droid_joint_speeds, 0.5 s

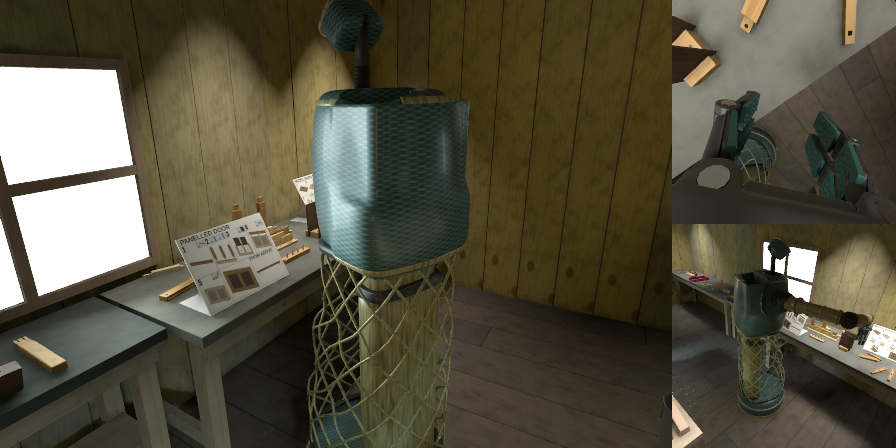R joints 104 70 62 95 94 76 54, 713 -547 267, -1 0 -100, -51 -86 0, 66. Torso joints 818. Base. Camera -1017 829 738, 79 -53 -29, -57 -82 -4

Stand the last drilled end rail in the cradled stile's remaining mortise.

[-0.34, -0.40, 0.04, -0.62, 0.15, -0.25, -0.02, 0.41, 0.005, 0.000, 0.000, 0.000]
